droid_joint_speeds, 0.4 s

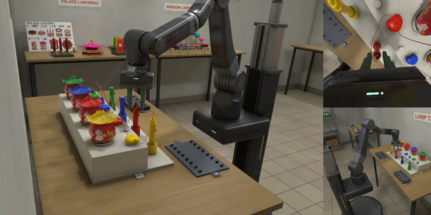R joints -20 38 70 -1 71 -38, 604 129 126, 1 -2 -100, 85 -52 2, 32. Torso joints 365. Base. Camera 977 972 460, -46 -82 -34, -88 48 5

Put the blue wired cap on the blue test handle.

[0.00, -0.01, -0.01, 0.00, 0.02, 0.00, 0.71, 0.001, 0.000, 0.000, 0.000]
